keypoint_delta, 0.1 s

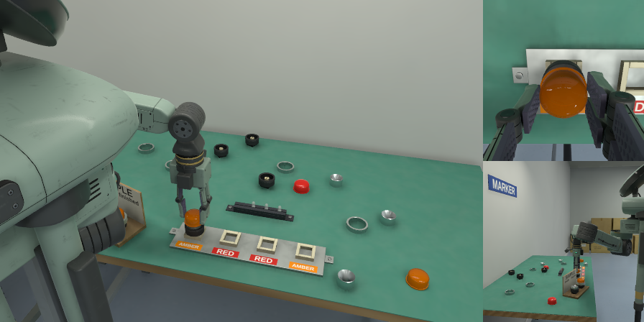R -113 638 797, 0 100 0, 97 0 -25, 43. Base. Camera 716, 0 52 85, 100 -1 0

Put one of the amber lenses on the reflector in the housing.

R500507500508500499494500502
